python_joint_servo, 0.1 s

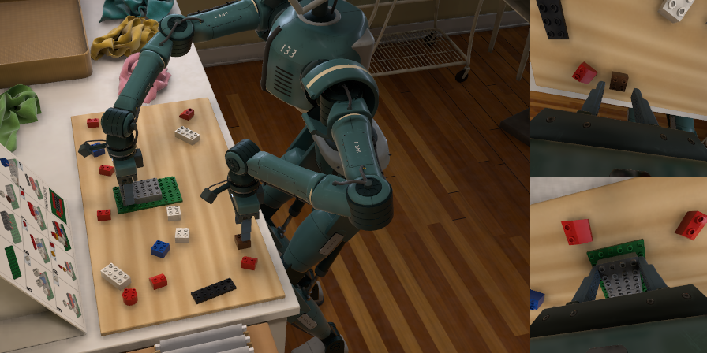R joints 92 -12 -112 47 -74 76 54, 527 83 842, 0 -1 -100, 4 -100 1, 63. L joints 86 84 -97 138 -98 83 -125, 290 302 868, 0 0 -100, -1 -100 0, 46. Torso joints 346. Base. Camera 584 1429 2035, -22 -72 -66, -96 27 3
right.servo_j([1.598, -0.205, -1.951, 0.822, -1.287, 1.319, 0.949])
right.gripper.move(0.063)
left.servo_j([1.500, 1.461, -1.688, 2.414, -1.713, 1.451, -2.187])
left.gripper.move(0.046)
torso.move(0.346)
base.move(0.000, 0.000, 0.000)

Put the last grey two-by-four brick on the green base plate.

right.servo_j([1.589, -0.206, -1.951, 0.805, -1.284, 1.323, 0.935])
right.gripper.move(0.050)
left.servo_j([1.501, 1.459, -1.687, 2.412, -1.712, 1.451, -2.187])
